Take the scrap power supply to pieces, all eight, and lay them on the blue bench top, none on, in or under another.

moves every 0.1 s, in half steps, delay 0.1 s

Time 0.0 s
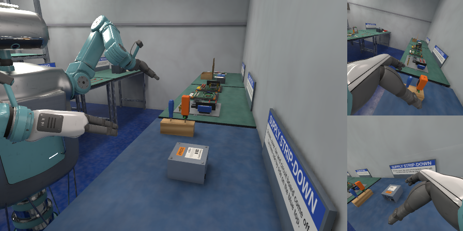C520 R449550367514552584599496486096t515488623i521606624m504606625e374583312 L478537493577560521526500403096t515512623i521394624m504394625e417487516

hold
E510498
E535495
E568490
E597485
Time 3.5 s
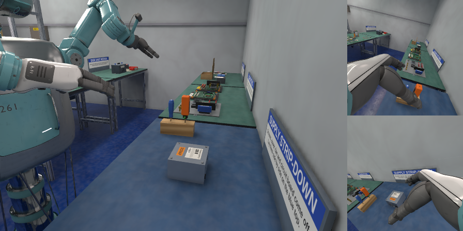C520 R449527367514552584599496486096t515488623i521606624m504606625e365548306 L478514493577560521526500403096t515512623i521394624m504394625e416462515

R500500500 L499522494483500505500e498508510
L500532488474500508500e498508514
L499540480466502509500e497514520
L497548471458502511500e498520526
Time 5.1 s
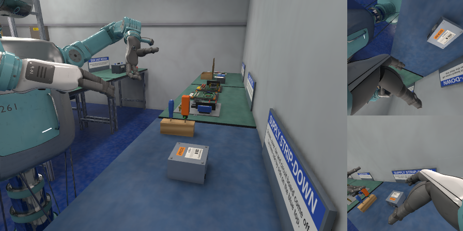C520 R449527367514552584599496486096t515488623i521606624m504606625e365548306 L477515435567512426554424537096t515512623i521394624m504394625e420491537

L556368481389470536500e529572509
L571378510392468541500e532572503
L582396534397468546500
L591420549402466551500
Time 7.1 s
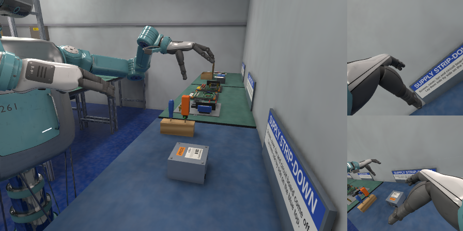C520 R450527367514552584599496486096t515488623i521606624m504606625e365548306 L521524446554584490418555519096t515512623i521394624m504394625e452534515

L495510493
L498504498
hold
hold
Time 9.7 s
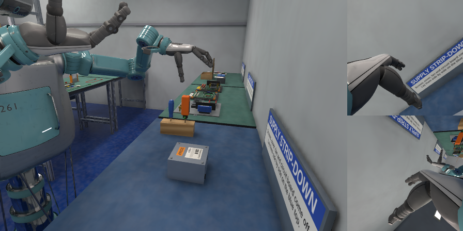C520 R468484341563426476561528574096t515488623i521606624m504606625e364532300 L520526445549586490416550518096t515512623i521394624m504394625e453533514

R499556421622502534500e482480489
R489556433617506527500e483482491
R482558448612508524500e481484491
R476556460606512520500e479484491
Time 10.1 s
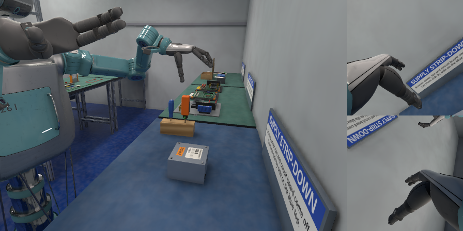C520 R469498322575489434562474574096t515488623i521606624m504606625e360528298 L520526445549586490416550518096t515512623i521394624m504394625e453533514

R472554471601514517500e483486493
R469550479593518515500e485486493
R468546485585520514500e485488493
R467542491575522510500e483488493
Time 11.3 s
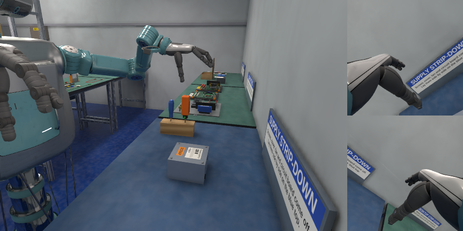C520 R450525315547586478579448467096t515488623i521606624m504606625e351522295 L520526445549586490416550518096t515512623i521394624m504394625e453533514

Re500500500
hold
hold
B500501501
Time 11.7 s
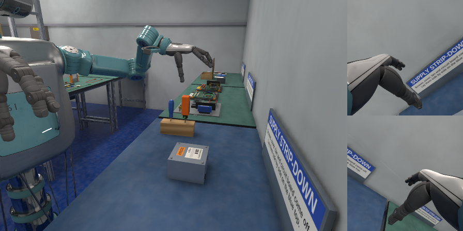C520 R450526315546587479579450465096t515488623i521606624m504606625e351522295 L520526445549586490416550518096t515512623i521394624m504394625e453533514

B501508506
B504521515
R503500505500500500500 L505502507500500502500 B506535525
L508504510 B507547533
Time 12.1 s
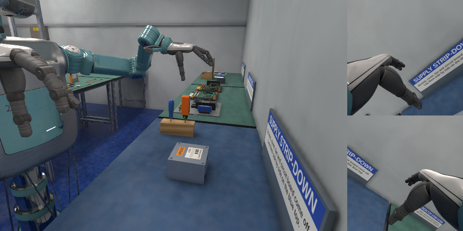C520 R456526322546587481580450467096t515488623i521606624m504606625e356522298 L522525454550586492415551516096t515512623i521394624m504394625e453533519

B508554538
B508557540
B508555539
B507549535
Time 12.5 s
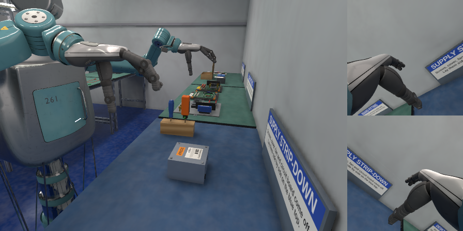C520 R482526356548587487584450477096t515488623i521606624m504606625e384522318 L533526494550587497413550505096t515512623i521394624m504394625e456533548

B506538528
B504525518
R497500492 B501510508
hold
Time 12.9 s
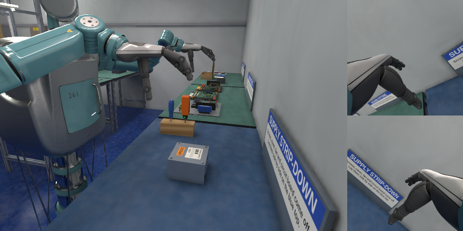C520 R496526379549587490585450483096t515488623i521606624m504606625e404522336 L537526521550587500413550499096t515512623i521394624m504394625e455533572

hold
hold
hold
hold
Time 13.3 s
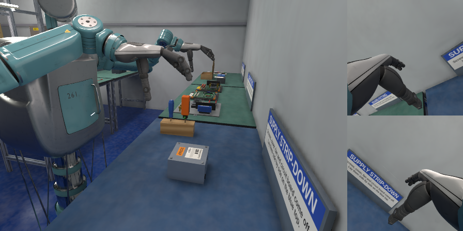C520 R496526377549587490585450483096t515488623i521606624m504606625e404522336 L536526519550587501413550499096t515512623i521394624m504394625e455533572

hold
hold
hold
hold
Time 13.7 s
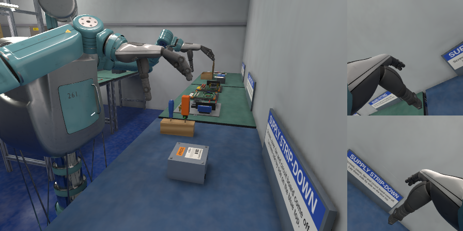C520 R496526377549587490585450483096t515488623i521606624m504606625e404522336 L536526519550587501413550499096t515512623i521394624m504394625e455533572

hold
Rm500499500
Ri498500500m500488501
Ri496500500m500457488
Ri495500500m501442464
Ri496500500m502454454
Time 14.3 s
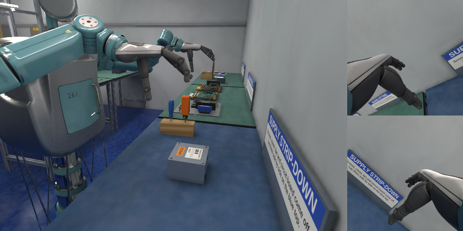C520 R496526378549587490585450483095t515488623i519606624m504591625e404522336 L536526520550587501413550499096t515512623i521394624m504394625e455533572

Rm502478464
hold
Rm500498493
Rm500500495
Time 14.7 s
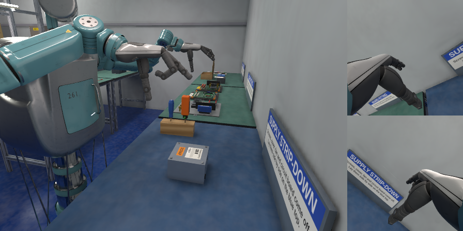C520 R496526378549587490585450483072t515488623i516605624m506544579e404522336 L536526520550587501413550499096t515512623i521394624m504394625e455533572

R503508503500498500500t500505501i500490501 L497504501502504501500t500496501i500505501m500505500
R511524511500496500500t500510501i500485501m500500498 L495510502503516503500t500490501i500510501m500511500
R517548518499492497500t500511501i500484497 L491520505508528507500t500489501i500512501m500512500
R521572524500490496500t500511500i500487489 L487530510511542509500t500488500i500512500m500512500
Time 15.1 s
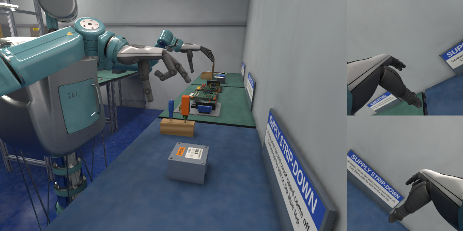C520 R497528379549587491585450484063t515492624i516596625m506544574e405523336 L535527520549587499413549504094t515508624i521400625m504398625e454533573

R521588522502490496500t500511495i500487483 L485534511513550510500t500494500i500503500m500502500
R516596515t500512487i501490486 L482534512513552512500t500487501i500508501m500505500
R507598505503498499500t500512483i501490492e487544501 L483536510513552512500t500498500i500501500m500502500
R498598495503502499500t500509486i501490498e480542501 L485538511513552512500t500497500i500503500m500505500
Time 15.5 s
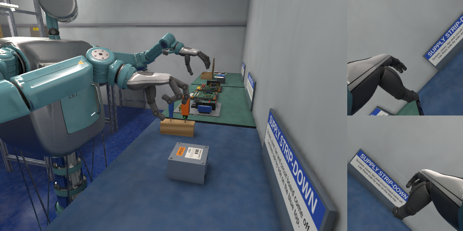C520 R501545383552586494585448490038t516508620i516578609m506544574e404533337 L532534521541591493417540537073t515496625i521409626m504407625e445529581

R490596483500506500500t501511493i501488500e473540498 L485536511513554512500i500501499m500504500
R481594477499508502500t501511497i500495500e470538499 L483536510514554512500t500486499i500508500m500505500
R479584476498508504500t502512499i501495500e473532498 L484538508514554512500t499500500i500500499m500501500
R480564479498508504500t501509500e479522498 L484536507514554512500t500502500i500499500m500501500
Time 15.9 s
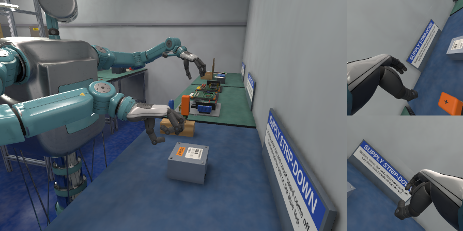C520 R498568380551586493585449486017t517523606i517566608m506544574e398543337 L527543524527595488438527574058t515488624i521416626m504414625e444530582

R486542486499506502500t500500499i501494498m500500499 L484536508515554510500i500497500
R494518493t499496500i500499500m500500501 L482536508513554510500
Rt500501500m500500501 L482538508513552512500
R500500500t500502500m500500501 L484536507514552512500
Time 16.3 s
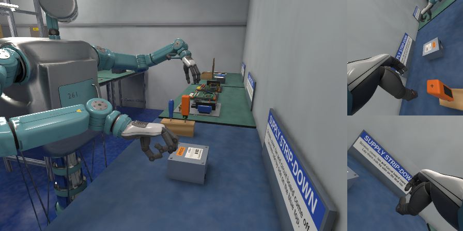C520 R496576377550586491585449483012t517526606i518562607m506543574e396545337 L524550526516598489466516592064t515493625i521413625m504414625e449532577

Rt501504500 L484536507515552510500
Rt501506497i501493497m500500499 L484538507515554510500
Rt502514494i503486493m500500497 L484534507513548510500
Rt500500501i500501501m500501500 L487526506511538509500
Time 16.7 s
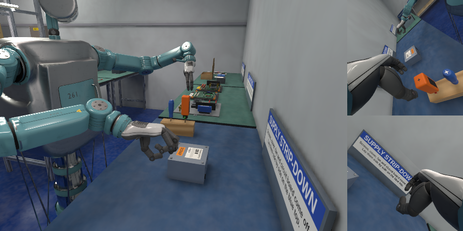C520 R496576377550586490585450483006t518531605i518561606m506543574e396545337 L519559527504600495508504600064t515493625i521413625m504414625e459534567

Rm500500501 L491518505509524506500
hold
Ri499504501 L500502500502502501500
Rt500499500
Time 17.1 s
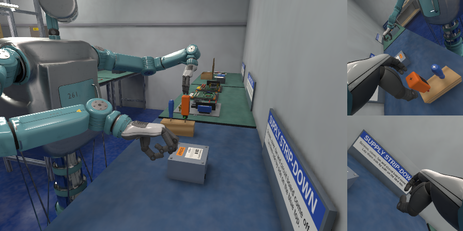C520 R496576377549586491585450483008t518530607i518563608m506543574e396545337 L518562528500600500522500597064t515493625i521413625m504414625e462534564

hold
L499502497
L497508490
L495522485
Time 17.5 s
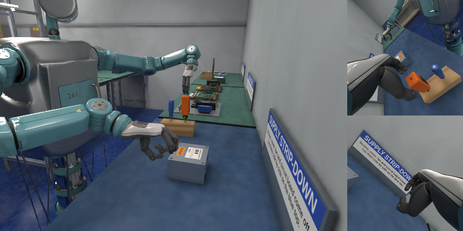C520 R496576377549586491585450483009t517530606i518564608m506543574e396545337 L518562528500600500522500597064t515493625i521413625m504414625e462534564

L495542485
L496556490
L498562495
L501554498
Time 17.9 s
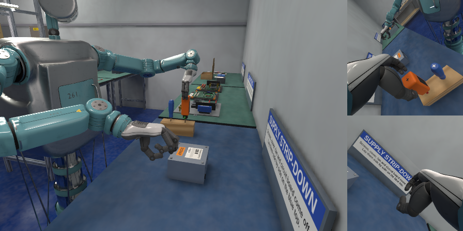C520 R496576377549586491585450483009t517530606i518564608m506543574e396545337 L517570525500600500522500598064t515493625i521413625m504414625e460538565

L500538500e495508502
L500522500e497500503
hold
hold
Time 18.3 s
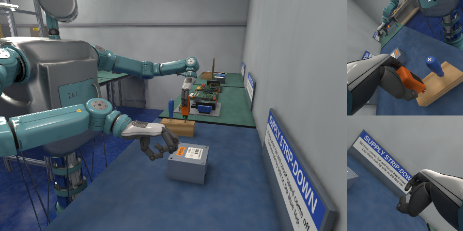C520 R496576377550586491585450483009t517530606i518564608m506543574e396545337 L517579525500600500522500598064t515493625i521413625m504414625e459541565

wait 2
Lt500498500i500502500m500502500
Lt500495500i500505500m500505500
Lm500505500
Lt500496500i500505500m500505500
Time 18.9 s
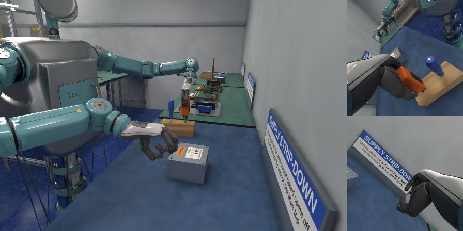C520 R496576377549586491585450483009t517530606i518564608m506543574e396545337 L517579525500600500522500598057t515489625i521417625m504418625e459541565

Lt500496500i500505500m500505500
Lt500496500i500505500m500505500
Lt500496500i500505500m500505500
Lt500496500i500505500m500505500
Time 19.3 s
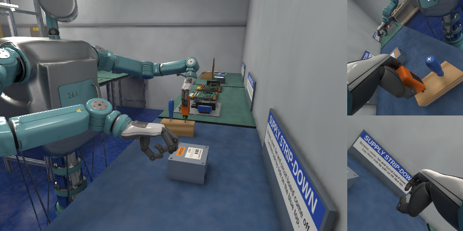C520 R496576377549586491585450483009t517530606i518564608m506543574e396545337 L517579525500600500522500598048t515486625i521422626m504423625e459541565

Lt500496500i500505500m500505500
Lt500496500i500505500m500505500
Lt500499500i500505500m500505500
Lt500501500i500506500m500501500
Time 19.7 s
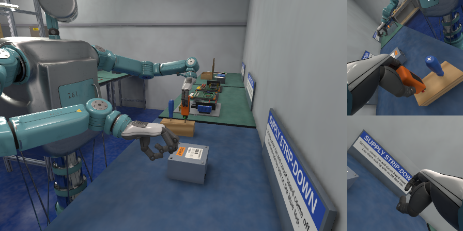C520 R496576377549586491585450483009t517530606i518564608m506543574e396545337 L517579525500600500522500598040t515483625i521428626m504428626e459541565

Lt501482496i500510497m500505498
Lt503461488i499521493m500511496
Lt506446475i499531486m500517493
Lt506449476
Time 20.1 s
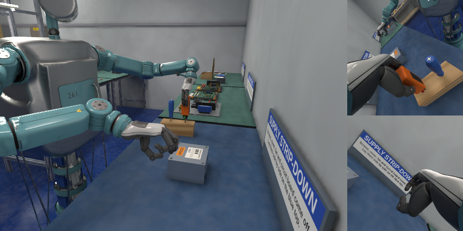C520 R496576377549586491585450483009t517530606i518564608m506543574e396545337 L517579525500600500522500598036t515481624i521430625m504430625e459541565

Lt506449476i500534486m501519493
hold
hold
L500484500
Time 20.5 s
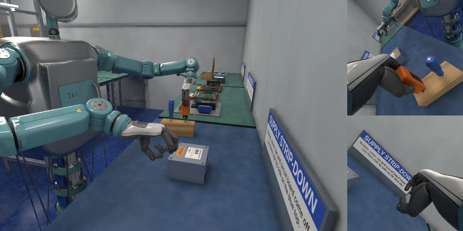C520 R496576377549586491585450483009t517530606i518564608m506543574e396545337 L517579525500600500522500598035t516480624i518430625m504430625e459541565

L500468500
L500446500
L498428499
L499412497
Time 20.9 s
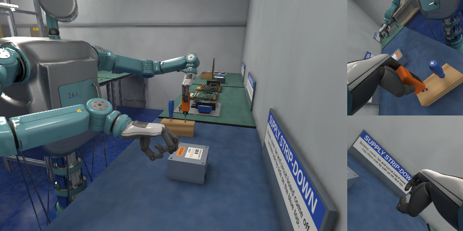C520 R496576377549586490585450483009t517530606i518564608m506543574e396545337 L517569525500600500522500598035t516480624i518430625m504430625e460537565

L499410493
L497422471500488500500
L493440443500474500500t503449475i502535485
L489464416500462500500
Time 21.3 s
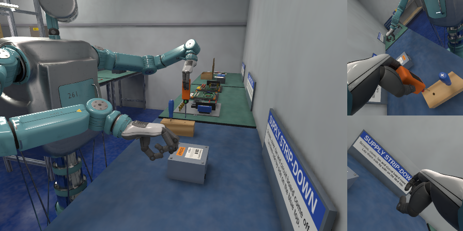C520 R496576377549586490585450483009t517530606i518564608m506543574e396545337 L517554521500600500516500599035t516480624i518430625m504430625e462533564

L488482398500456500500
L488492391498454499500e503508493
L488496391498452499500i498533486m500520492
L487496393497452501500
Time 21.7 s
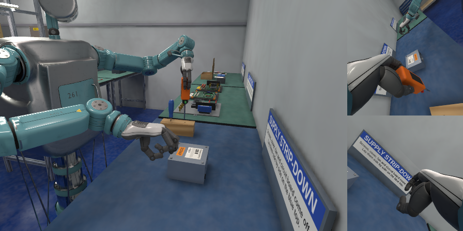C520 R496576377549586490585450483009t517530606i518564608m506543574e396545337 L514550500501600501484499599035t512480624i522431625m505429626e463534562

L488496391497452501500
L487496389498452499500t510449476m499521491
L486496391500452500500
L485496393500452500500
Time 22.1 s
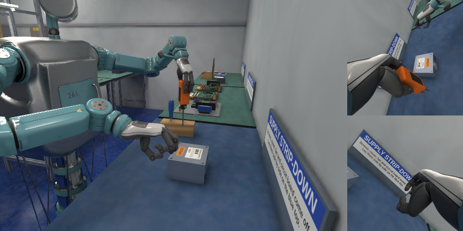C520 R496576377549586490585450483009t517530606i518564608m506543574e396545337 L511550477500600501451500587035t511480624i524431625m505428626e468535554

L487498393498452499500
L489504400498456499500t510449475
L490510414498462499500
L493516448500476500500
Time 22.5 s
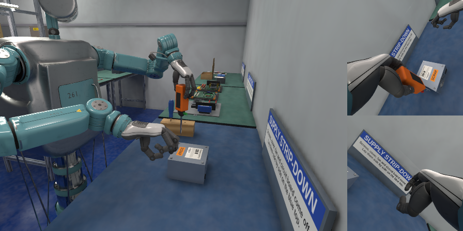C520 R496576377549586490585450483009t517530606i518564608m506543574e396545337 L509551453501600500423500564035t513480624i524431625m504429625e476535533

L497522481
L500516500
L498506504498500499500t510449475
hold
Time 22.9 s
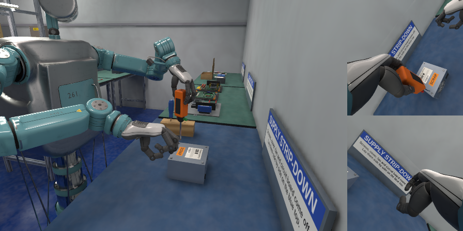C520 R496576377549586491585450483009t517530606i518564608m506543574e396545337 L508554450500600500421500561035t514480624i524431625m504429625e476536531

L500496500
L500498500
L497508507
L492516514
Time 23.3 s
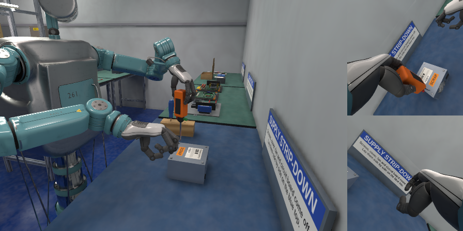C520 R496576377549586491585450483009t517530606i518564608m506543574e396545337 L508554450501600500421501561035t517481625i524431625m504430625e476536531

L495512511i496533485m501518493
L498504504
hold
hold
